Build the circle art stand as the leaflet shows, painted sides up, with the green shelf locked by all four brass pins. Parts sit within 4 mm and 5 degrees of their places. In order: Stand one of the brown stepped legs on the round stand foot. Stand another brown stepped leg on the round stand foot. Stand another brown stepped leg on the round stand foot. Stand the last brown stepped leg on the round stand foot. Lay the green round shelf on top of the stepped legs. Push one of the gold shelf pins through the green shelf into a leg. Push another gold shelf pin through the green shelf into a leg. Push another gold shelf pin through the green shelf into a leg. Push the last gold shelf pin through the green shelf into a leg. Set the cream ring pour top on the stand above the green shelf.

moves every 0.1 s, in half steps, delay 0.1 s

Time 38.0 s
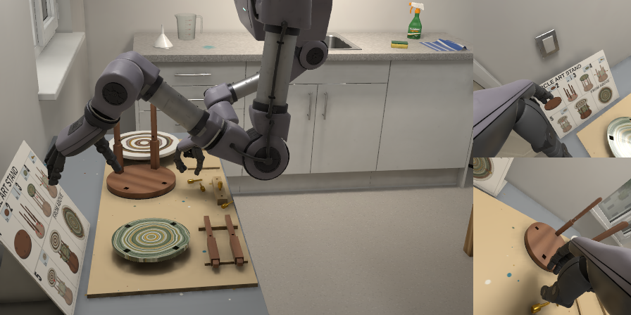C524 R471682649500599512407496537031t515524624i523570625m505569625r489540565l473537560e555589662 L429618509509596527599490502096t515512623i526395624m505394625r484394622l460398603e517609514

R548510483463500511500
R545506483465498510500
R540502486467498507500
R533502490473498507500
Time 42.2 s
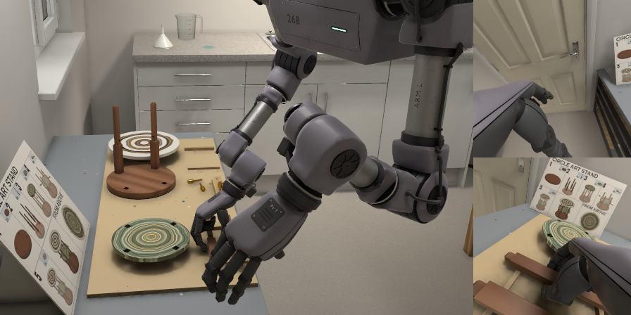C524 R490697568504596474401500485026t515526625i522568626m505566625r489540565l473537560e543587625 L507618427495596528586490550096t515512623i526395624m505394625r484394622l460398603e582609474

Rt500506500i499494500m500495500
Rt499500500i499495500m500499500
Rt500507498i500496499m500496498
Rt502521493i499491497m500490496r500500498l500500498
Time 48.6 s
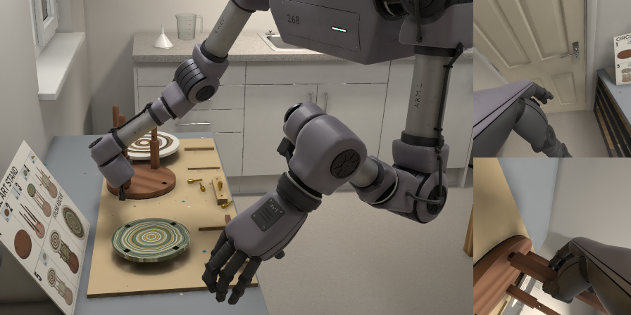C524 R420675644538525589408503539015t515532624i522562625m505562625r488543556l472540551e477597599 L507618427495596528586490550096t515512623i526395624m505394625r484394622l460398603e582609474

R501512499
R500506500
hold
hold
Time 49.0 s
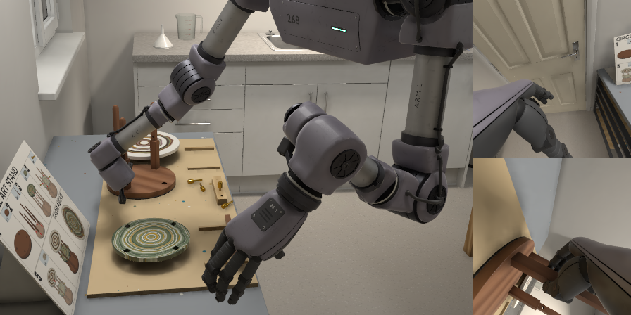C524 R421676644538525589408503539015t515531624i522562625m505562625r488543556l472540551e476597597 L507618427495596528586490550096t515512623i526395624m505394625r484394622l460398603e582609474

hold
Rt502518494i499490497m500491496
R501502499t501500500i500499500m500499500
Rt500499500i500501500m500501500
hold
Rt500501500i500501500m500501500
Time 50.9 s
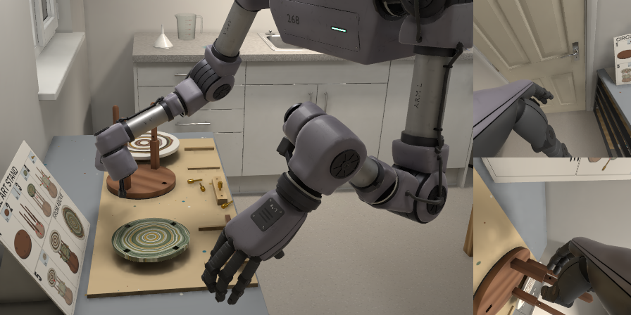C524 R424669625531539587405503532030t515524624i523570625m505569625r489540566l473538559e488598608 L507618427495596528586490550096t515512623i526395624m505394625r484394622l460398603e582609474

R581522440463488508500
R582522444463488508500
R581520448465488507500
R581520451463488505500
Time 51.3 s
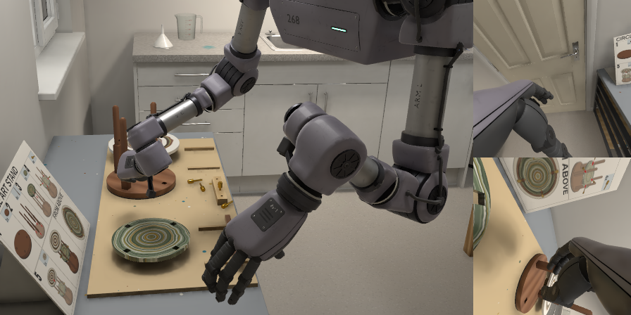C524 R440673612520562576402504522030t515524624i523570625m505569625r489540566l473538559e503597618 L507618427495596528586490550096t515512623i526395624m505394625r484394622l460398603e582609474

R582520450460488505500
R579516452463488505500
R578516454462490504500
R578514454462490504500
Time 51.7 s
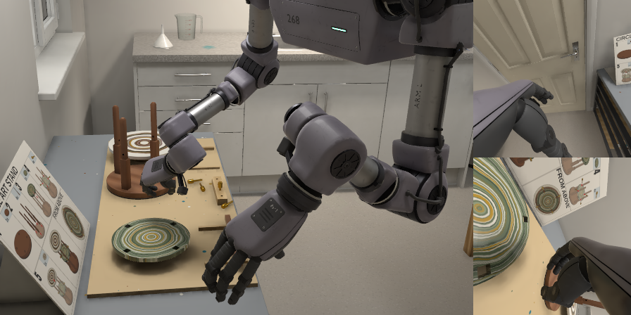C524 R458678600510582556401504511030t515524624i523570625m505569625r489540566l473538559e521592626 L507618426495596528586490550096t515512623i526395624m505394625r484394622l460398603e582609474

R575512457462490504500
R577512455460490503500
R574512461460490503500
R575510462460490503500
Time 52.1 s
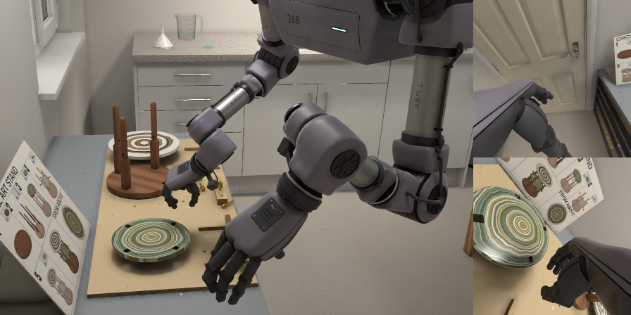C524 R473681590504595532400503502030t515524624i523570625m505569625r489540566l473538559e534586630 L507618427495596528586490550096t515512623i526395624m505394625r484394622l460398603e582609474

R577510461460490500500
R574508461460488500500
R572506462460488500500
R575506462460490500500
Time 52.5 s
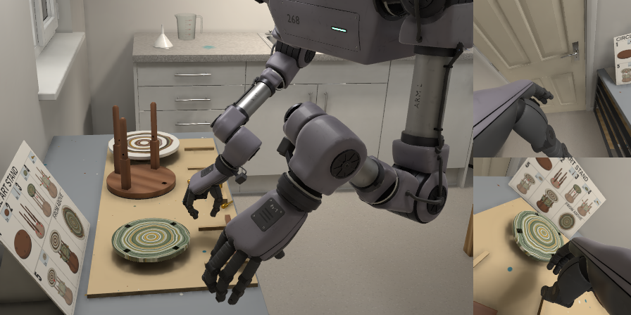C524 R486682581502600509400502494030t515524624i523570625m505569625r489540566l473538559e543581631 L507618427495596528586490550096t515512623i526395624m505394625r484394622l460398603e582609474

R569504465462490498500
R564504468465490498500
R555502473469492497500
R544502479475494497500
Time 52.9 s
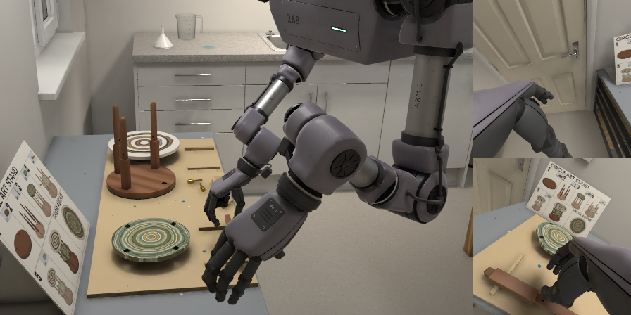C524 R500683573502599484401500487030t515524624i523570625m505569625r489540566l473538559e552575631 L507618427495596528586490550096t515512623i526395624m505394625r484394622l460398603e582609474

R530502487482496498500
R514502494
hold
hold
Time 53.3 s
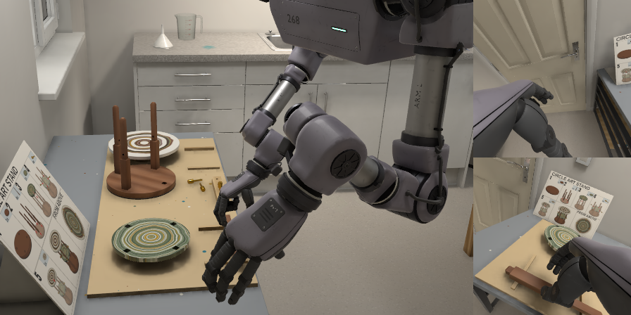C524 R505683570504596474401500485030t515524624i523570625m505569625r489540566l473538559e556573630 L507618427495596528586490550096t515512623i526395624m505394625r484394622l460398603e582609474

hold
R497522500501498499500
R497544500
R496552499
R500548500
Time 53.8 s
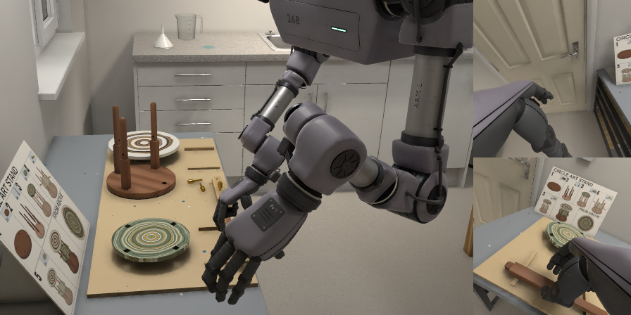C524 R505689570504597474401500484030t515524624i523570625m505569625r489540566l473538559e555576628 L507618427495596528586490550096t515512623i526395624m505394625r484394622l460398603e582609474

R500540500
R501530499
R500516500
hold
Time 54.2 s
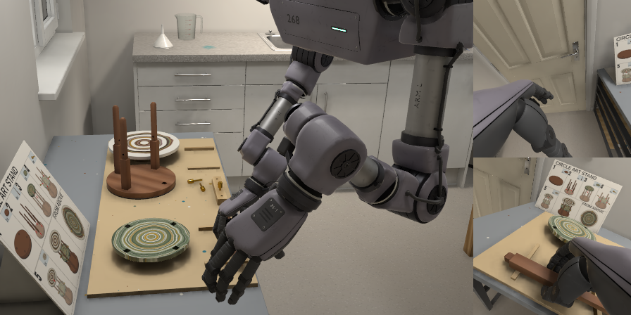C524 R505697570504597474401500484030t515524624i523570625m505569625r489540566l473538559e554582623 L507618427495596528586490550096t515512623i526395624m505394625r484394622l460398603e582609474

hold
hold
Rt500503500i500496500m500496500
Rt500504500i499495500m500495500
Rt500504500i499494500m500495500
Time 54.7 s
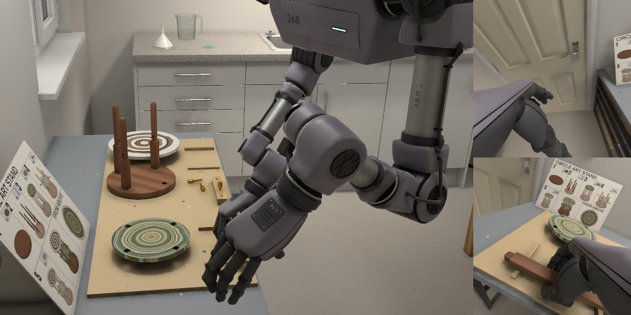C524 R505697570504597474401500484027t515525624i522568626m505567626r489540566l473538559e554582623 L507618427495596528586490550096t515512623i526395624m505394625r484394622l460398603e582609474

Rt500504500i499494500m500495500
Rt500504500i499494500m500494500
Rt500499500i500499499m500494499
Rt501512497i499494498m500495497r500500499l500500499
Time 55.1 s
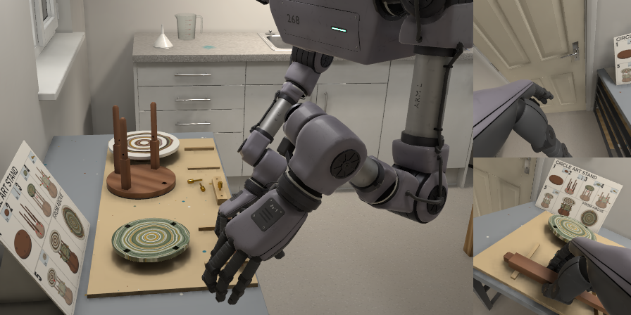C524 R505697570504597474401500484019t515528625i522562626m505562626r489540566l473538559e554582623 L507618427495596528586490550096t515512623i526395624m505394625r484394622l460398603e582609474

Rt503526491i499488496m500490495r500500497l500500497
Rt504536485i499483494m500486493
Rt504533485m500485492r500500497l500500498
R500492500t504534486i498481493m500483492r500500497l500500498
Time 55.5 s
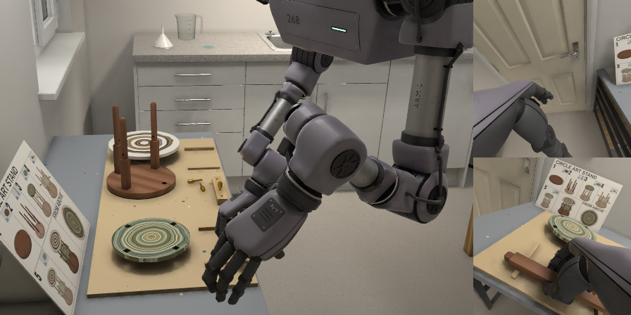C524 R505697570505597474401500484016t515530624i522561625m505561625r489540563l473538556e554582623 L507618427495596528586490550096t515512623i526395624m505394625r484394622l460398603e582609474

R500476500501502501500t504533486l500500498
R500460500r500500497l500500498
R500450500
R500456500t505534485r500501497l500501498
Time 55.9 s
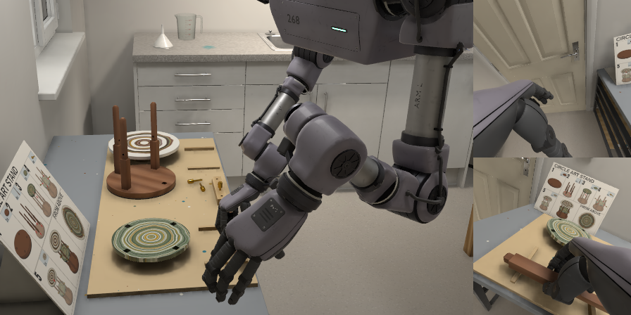C524 R505690570504597475401500485016t514530624i522561626m505561625r489540559l473538554e555578627 L507618427495596528586490550096t515512623i526395624m505394625r484394622l460398603e582609474

R500478500
hold
Rr500501499l500501498
hold
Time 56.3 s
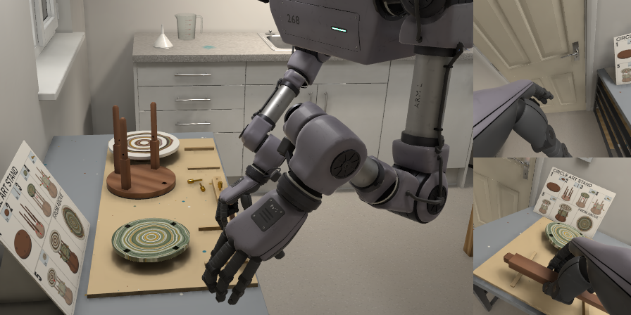C524 R505687570504597475401500485016t514530624i522561626m505561625r488541557l473539552e555576628 L507618427495596528586490550096t515512623i526395624m505394625r484394622l460398603e582609474

R496490504501500501500
R489474508506498506500
R477466523511494511500
R464472535520492517500
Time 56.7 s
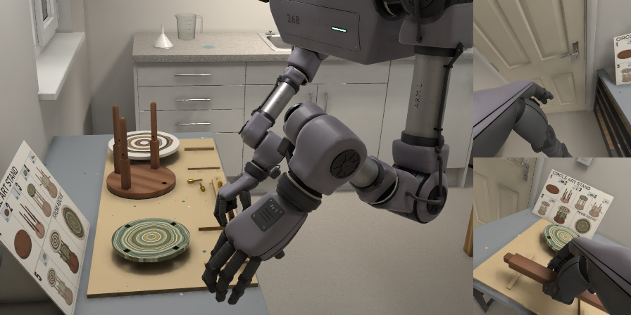C524 R503683572501597478401498484016t514530624i522561626m505561625r488542557l472540551e555575630 L507618427495596528586490550096t515512623i526395624m505394625r484394622l460398603e582609474

R453482544524490521500
R450486546527488524500
R449488551528488526500
R450488552528488526500
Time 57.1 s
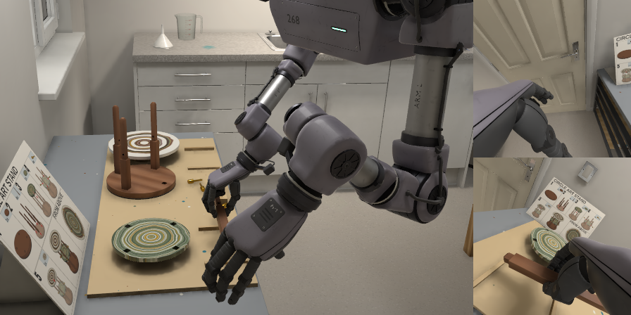C524 R493680581488599494404487475016t514530624i522561626m505561625r488542557l472540551e553572634 L507618427495596528586490550096t515512623i526395624m505394625r484394622l460398603e582609474

R452488553527488524500
R452488553527488524500
R453488555528488526500
R453488555528488526500
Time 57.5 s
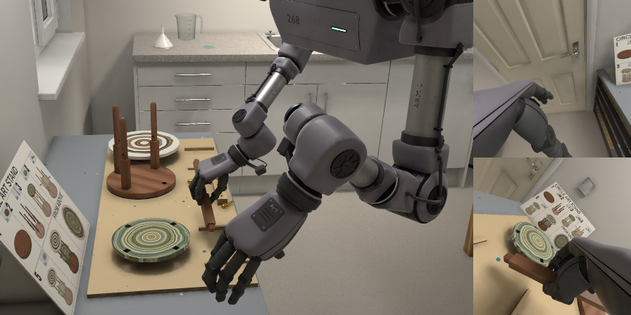C524 R483677593471595511410477463016t514530624i522561626m505561625r488542557l472540551e550570637 L507618427495596528586490550096t515512623i526395624m505394625r484394622l460398603e582609474

R457488556528488526500
R459486558527488524500
R461486561528486523500
R463488565530486521500
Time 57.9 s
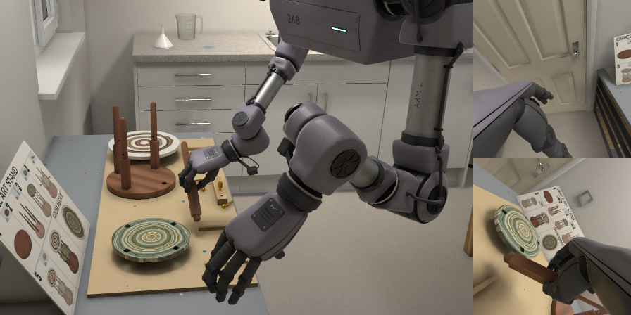C524 R473674606454585525418471450016t514530624i522561626m505561625r488542557l472540551e547570638 L508618426495596528586490550096t515512623i526395624m505394625r484394622l460398603e582609474

R466490565530486521500
R467488563530486521500
R470488563530484521500
R470488566530484519500
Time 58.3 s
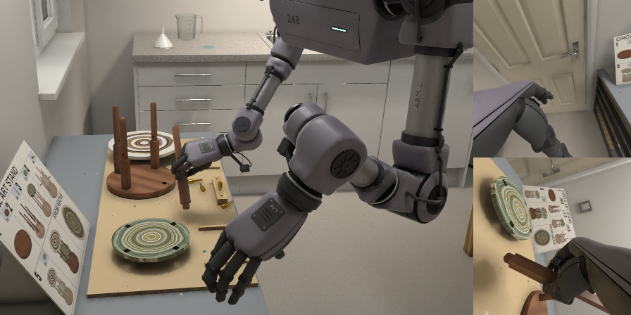C524 R466671619439571535429472436016t514530624i522561626m505561625r488542557l472540551e544569640 L507618427495596528586490550096t515512623i526395624m505394625r484394622l460398603e582609474

R471488565530484519500
R470486566530484519500
R473488566530484519500
R474488568530484516500
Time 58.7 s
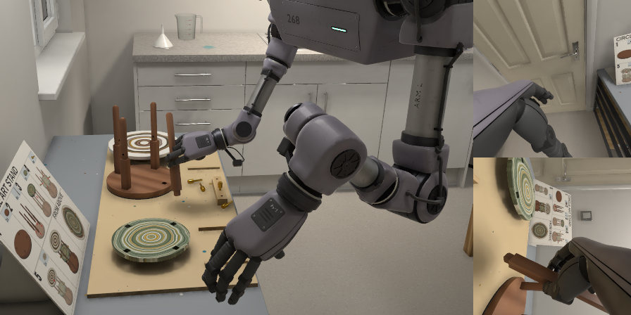C524 R459667634427555540441478422016t514530624i522561626m505561625r488542557l472540551e540569642 L507618427495596528586490550096t515512623i526395624m505394625r484394622l460398603e582609474

R476488566530484516500
R473488566530484516500
R476494564530484516500
R478500561530486513500
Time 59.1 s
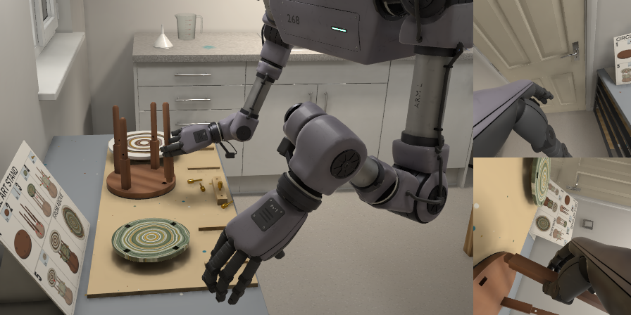C524 R452664649415535540455492411016t514530624i522561626m505561625r488542557l472540551e534572642 L507618427495596528586490550096t515512623i526395624m505394625r484394622l460398603e582609474

R486510545521490510500
R490520524511496506500
R496522507504500501500
R499514501
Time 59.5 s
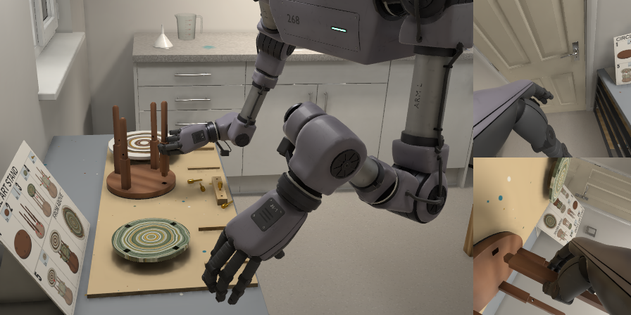C524 R450667655412527539459499409016t514530624i522561626m505561625r488542557l472540551e531577639 L507618427495596528586490550096t515512623i526395624m505394625r484394622l460398603e582609474

R500504503501500499500
hold
hold
hold
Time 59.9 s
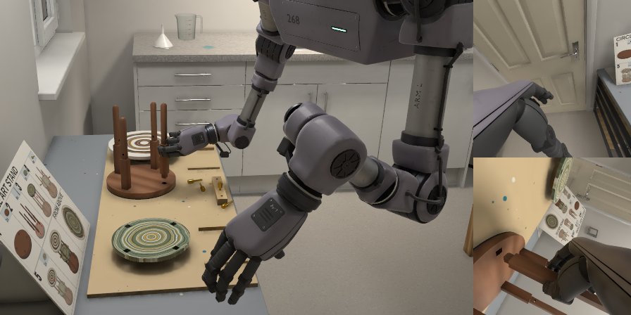C524 R450668656412527539459500409016t514530624i522561626m505561625r488542557l472540551e530579637 L507618427495596528586490550096t515512623i526395624m505394625r484394622l460398603e582609474

R500514497t506534485m500484492r500501499l500501500
R499524496500498500500
R499524496
R499516499
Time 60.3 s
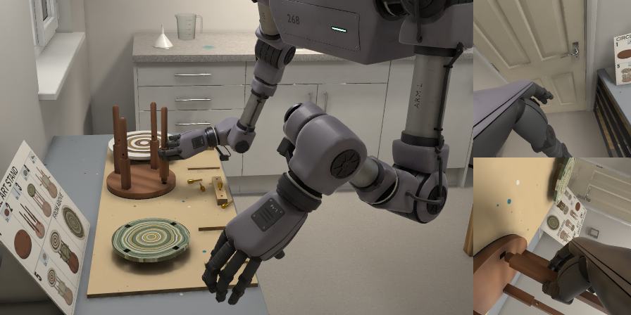C524 R450671655412527538460500408016t515530624i522561626m505561625r488543556l472541551e529582635 L507618426495596528586490550096t515512623i526395624m505394625r484394622l460398603e582609474

R500514500
R500514500
R500512500
R499512499
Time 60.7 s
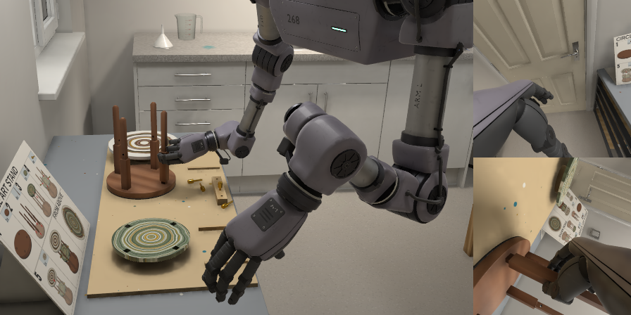C524 R450674655412527538460500408016t515530624i522561626m505561625r488543556l472541551e527587631 L507618427495596528586490550096t515512623i526395624m505394625r484394622l460398603e582609474

R500512500
R499512501
R500508500
hold
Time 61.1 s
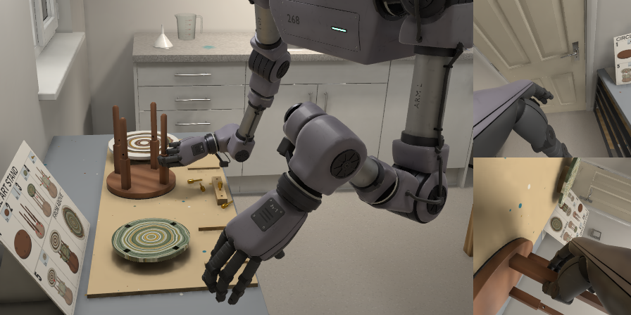C524 R450676655412527538460500408016t515530624i522561626m505561625r488543556l472541551e525590628 L507618427495596528586490550096t515512623i526395624m505394625r484394622l460398603e582609474

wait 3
Lr500502500
Lr502520501l502508504
Lr504551487l508536505
Lr505561457l512560485
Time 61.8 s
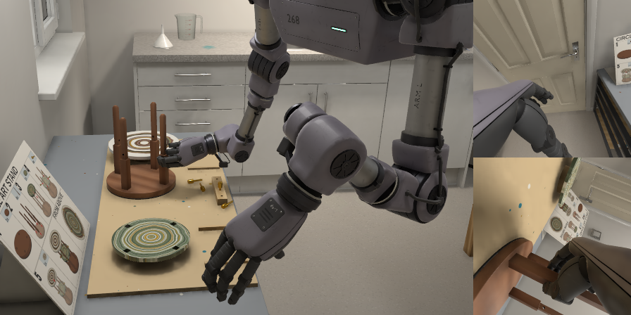C524 R449676655412527538460500408016t515530624i522561626m505561625r488543556l472541551e525590627 L507619427495596528586490550096t515512623i526395624m505394625r484400622l461400604e582609474

Lr503540448l510552457
Lr500513462l504525455
Lr500502487l500504475
Lr500500495l500499491
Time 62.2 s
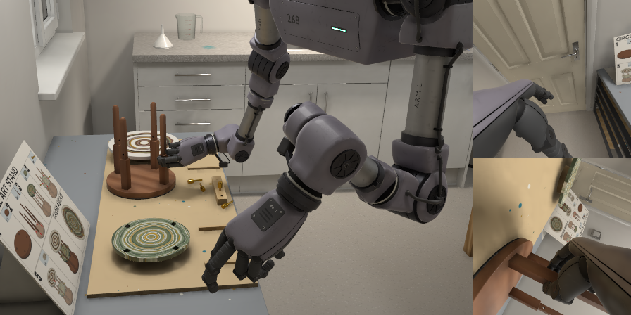C524 R449676655412527538460500408016t515530624i522561626m505561625r488543556l472541551e525590627 L507618427495596528586490550096t515512623i526395624m505394625r489460571l473464569e582609474

Ll500499496
L500500494497500500500
L497500480490500501500
L495498460477502503500
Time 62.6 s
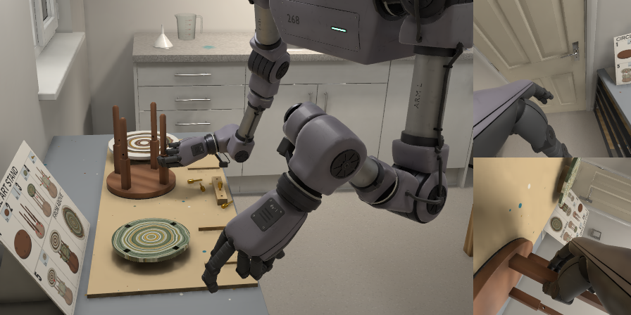C524 R449676655412527538460500408016t515530624i522561626m505561625r488543556l472541551e525590627 L507619426495596526586491550096t515512623i526395624m505394625r489460567l473462560e582609473

L493496442465502504500
L495492421452504503500
L498484404439506498500
L499472388426508494500
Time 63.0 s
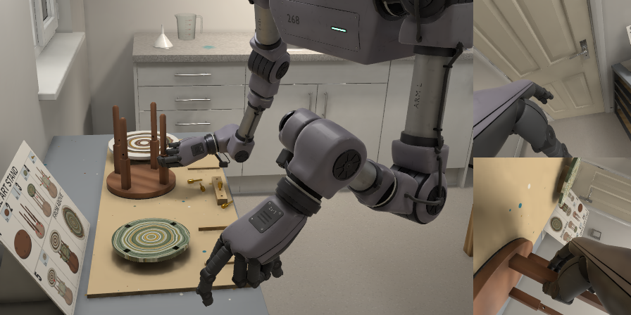C524 R449676655412527538460500408016t515530624i522561626m505561625r488543556l472541551e525590627 L506617411493600499587506549096t515512623i526395624m505394625r489460566l473462560e581609471

L503458378412510488500
L508440377403512478500
L511420380391514467500
L506402395387516457500
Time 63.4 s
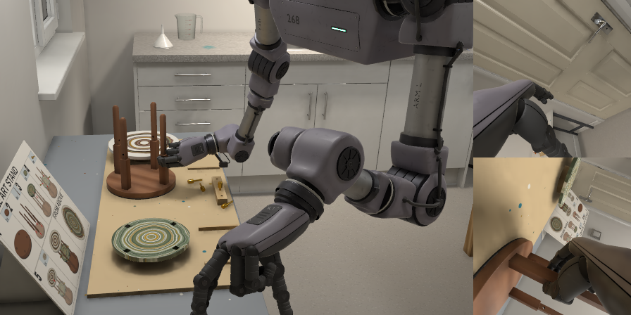C524 R450676655412527538460500408016t515530624i522561626m505561625r488543556l472541551e525590627 L507609387499586449591522534096t515512623i526395624m505394625r489460566l473462560e580609469

L499386414380518447500
L486376441377518439500
L472376472380516433500
L453378498380516427500
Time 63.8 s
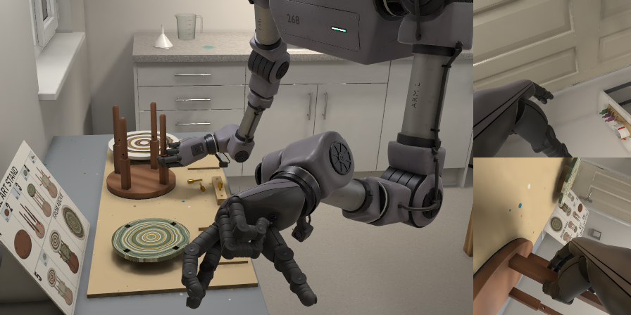C524 R450676655412527538460500408016t515530624i522561626m505561625r488543556l472541551e525590627 L507585368508520402599506509096t515512623i526395624m505394625r489460566l473462560e577608467

L438400525387516429500
L428420546391516430500
L420442559399516432500
L420464565410516437500
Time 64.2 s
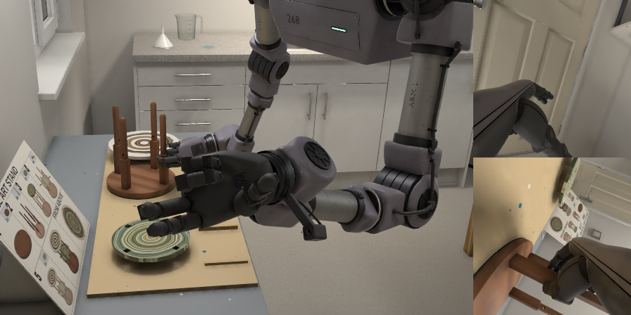C524 R449676655412527538460500408016t515530624i522561626m505561625r488543556l472541551e525590627 L494560372487443419592463512096t515512623i526395624m505394625r489460566l473462560e575608465

L428486566421516446500
L437500559432516454500
L449508551446514463500
L463510537462510473500
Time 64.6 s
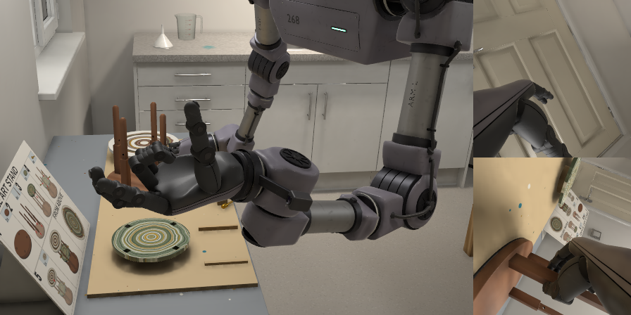C524 R449676655412527538460500408016t515530624i522561626m505561625r488543556l472541551e525590627 L478555387453420463575442531096t515512623i526395624m505394625r489460566l473462560e574607463

L479510524476506484500
hold
L499502501497502497500
hold
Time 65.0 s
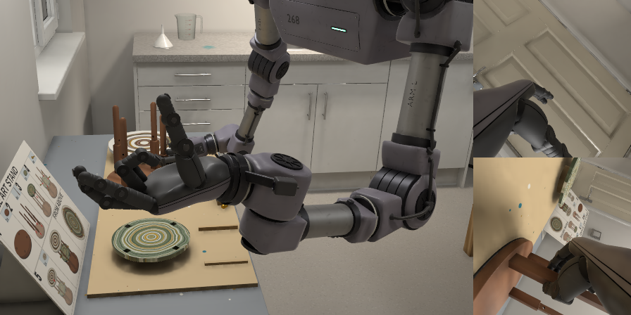C524 R449676655412527538460500408016t515530624i522561626m505561625r488543556l472541551e525590627 L472557393442421481569440540096t515512623i526395624m505394625r489460566l473462560e573607462

Rt507534485i498481492 L500500500
Rt506529488i499483493m500486494 Lt500499500i500501500m500501500
Rt502513497i499493498m500494498 Lt500496501i500504501m500505500
Rt499500500i500501500m500501500 Lt500493501i499507501m500508500
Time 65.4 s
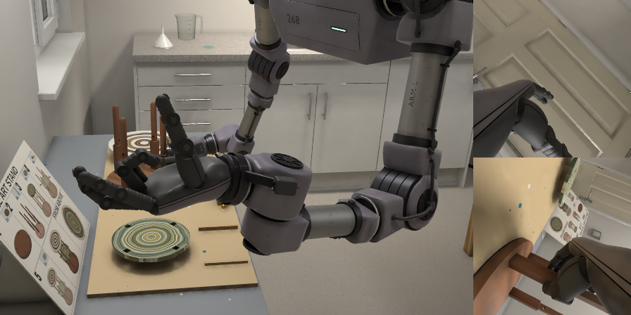C524 R449676655412527538460500408016t515530624i522561626m505561625r488543556l472541551e525590627 L472557393441421481569439539096t515511623i526396625m505394625r489460566l473462560e574607462

Lt500491501i499509501m500510500
R501502501t500500499i500501500 Lt500490500i499510500m500510500
Rt501500500m500501500 Lt500489500i499510500m500510500
Rt501498500i500502500m500502500 Lt500489500i499510500m500511500
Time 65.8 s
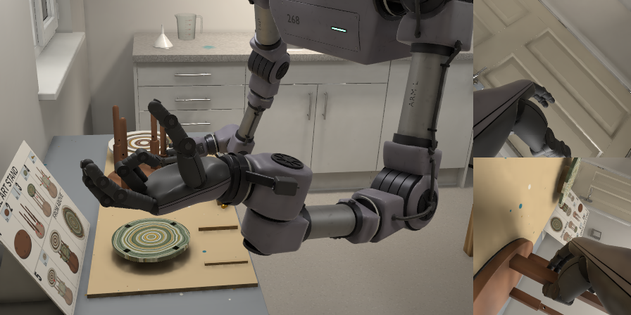C524 R450676655412527538460500408020t514528624i522563626m505563626r488543556l472541551e525590627 L472557393441421481569439539077t515500624i525408626m505407625r489460566l473462560e574607462

Rt501495500i501507500m500506500r500499502l500499502 Lt500489500i499510500m500511500
Rt501495500i501508500m500506500r500499505l501498505 Lt500489500i499510500m500511500
Rt500498500i500505499r500499505l501497505 Lt500489500i499510500m500511500
Ri500501499r500499505l500498505 Lt500490500i499511500m500511500
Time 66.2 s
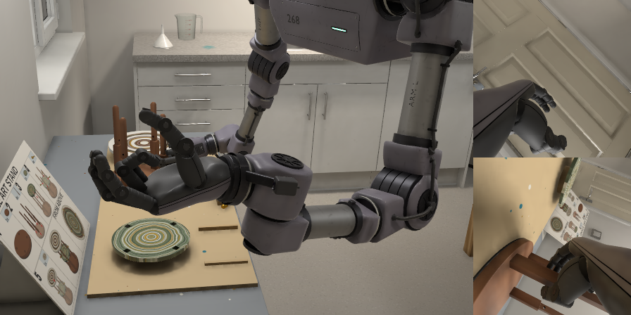C524 R450676655412527538460500408031t515523624i523570626m505569626r488542559l473539554e525591627 L472557393441421481569439539050t515486624i523421626m505421625r489460566l473462560e574607462

Rt500501500i500499500r500499505l500499504 Lt500490500i499506500m500507500
Rr500499504 Lt500492500i499506500m500505500
Rr500499503 Lt500497500i500504500m500504500
Lm500501500
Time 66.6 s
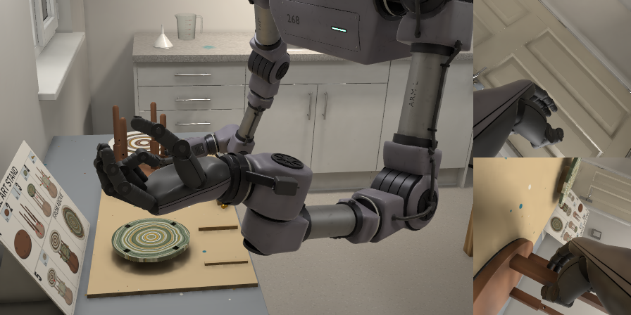C524 R450676655412527538460500408031t515524624i522570626m505570626r489541565l473537559e525591627 L472557393441421481569439539030t515475624i523430626m505431625r489460566l473462560e574607462

Lt500491498i499506498m500505498r500500498l500500499
Lt500499500i500501500m500501500r500500499l500501500
R514490494 L500510503500502497500i500499500l500500501
R530478487 L499522507499504493500r500500501l500500501
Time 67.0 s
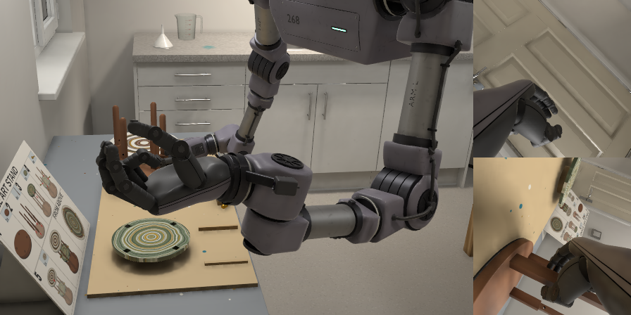C524 R450676655412527538460500408030t515524624i522569626m505570626r489540566l473537559e525591627 L472557393441421481569439539022t515471624i522434625m505434625r489460565l473463559e574607462

R545460480501498501500 L497536511497508489500
R544446471503494503500 L496542513496510487500
R534450455508486503500 L496546516497510486500
R522464439516476507500 L496552518497512483500
